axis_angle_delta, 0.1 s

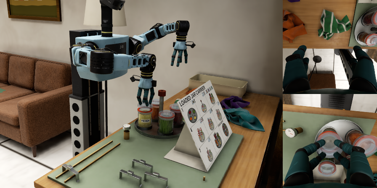R 352 -64 159, 0 0 -100, -9 100 0, 20, tips 19 -18 130, 19 18 130, -19 17 130, -19 -18 130. L 363 325 309, 0 0 -100, 0 -100 0, 112, tips 19 66 131, 19 -66 131, -19 -66 131, -19 66 131. Base. Camera 973 -1160 611, -48 82 -31, 86 52 3

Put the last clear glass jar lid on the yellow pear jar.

right position: 0.0 -0.2 0.0; gripper: 0.5; thumb: -0.1 1.3 -0.5; index: 0.1 -2.2 -1.0; middle: 0.1 -2.1 -1.0; ring: 0.1 2.3 -1.1
left position: 0.0 0.0 0.0
base: 0.0 0.0 0.0
